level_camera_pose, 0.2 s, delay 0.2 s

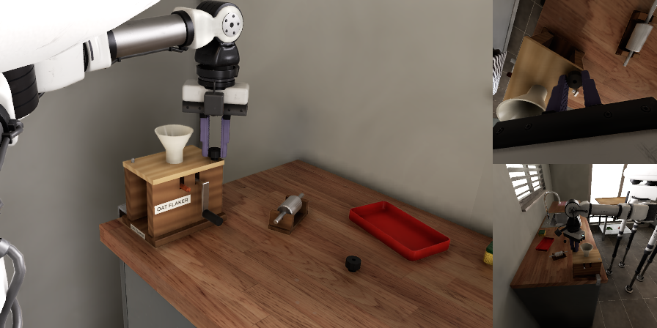R -44 305 803, 0 100 0, 100 0 -4, 22. Base. Camera 1261, 2 38 92, 100 -5 0
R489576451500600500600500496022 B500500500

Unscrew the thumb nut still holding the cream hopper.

R489576451500600499559501581000
